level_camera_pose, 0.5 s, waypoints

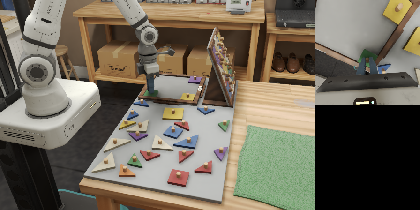R -52 561 1045, 0 100 0, 29 0 -96, 11. Base. Camera 1504, -2 52 85, 100 5 0
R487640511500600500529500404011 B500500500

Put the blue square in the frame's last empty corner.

R487640511500600500529500404022
